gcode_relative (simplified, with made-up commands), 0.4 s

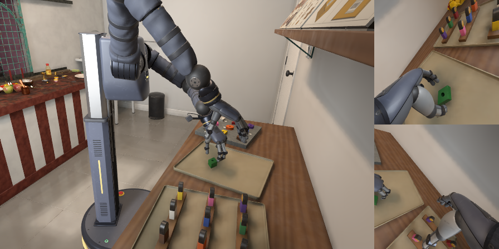R 421 -451 263, 0 0 -100, 100 0 0, 96, tips 15 -12 123, 21 106 124, 4 106 125, -13 107 122, -28 104 102. L 440 -222 59, 0 0 -100, -61 79 0, 61, tips 15 -9 124, 23 -84 125, 6 -84 125, -10 -40 66, -22 -39 60. Base. Camera 237 -1157 597, 7 92 -39, 100 -6 5

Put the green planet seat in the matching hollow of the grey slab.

T2 G91 G1 X-0.7 Y0.4 Z-5.2 A0.0 B0.0 C-0.8 S51.5
T2 M100 (thumb) -0.1 -5.7 0.0
T2 M100 (index) 0.0 5.2 0.0
T2 M100 (middle) 0.0 5.2 0.0
